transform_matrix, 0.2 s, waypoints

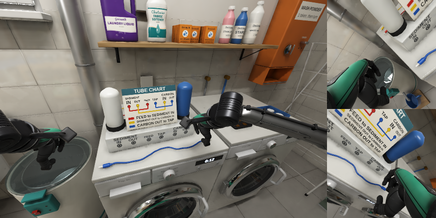R 477 -245 115, 0 -17 -99, 100 0 0, 17, tips 17 24 106, 17 69 108, 6 43 74, -10 40 66, -21 39 59. L 476 243 115, 0 17 -98, -100 0 0, 17, tips 17 -24 106, 17 -69 107, 6 -44 74, -10 -40 66, -21 -39 60. Base. Camera 157 -21 451, 84 -19 -50, -21 -98 3
right matrix: 0.000 1.000 0.005 0.477 0.985 0.001 -0.171 -0.245 -0.171 0.005 -0.985 0.115; gripper: 0.017; thumb: 0.017 0.024 0.106; index: 0.017 0.069 0.108; middle: 0.006 0.043 0.074; ring: -0.010 0.040 0.066; little: -0.021 0.039 0.059
left matrix: 0.001 -1.000 -0.002 0.476 -0.985 -0.001 0.173 0.243 -0.173 0.002 -0.985 0.115; gripper: 0.017; thumb: 0.017 -0.024 0.106; index: 0.017 -0.069 0.107; middle: 0.006 -0.044 0.074; ring: -0.010 -0.040 0.066; little: -0.021 -0.039 0.060
base: 0.000 0.000 0.000

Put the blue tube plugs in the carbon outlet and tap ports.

right matrix: 0.000 1.000 0.005 0.477 0.985 0.000 -0.173 -0.244 -0.173 0.005 -0.985 0.115; gripper: 0.018; ring: -0.010 0.040 0.067
left matrix: 0.001 -1.000 -0.002 0.476 -0.985 -0.001 0.172 0.244 -0.172 0.002 -0.985 0.114; gripper: 0.018; index: 0.017 -0.070 0.107; middle: 0.006 -0.044 0.075
base: 0.017 -0.034 0.030
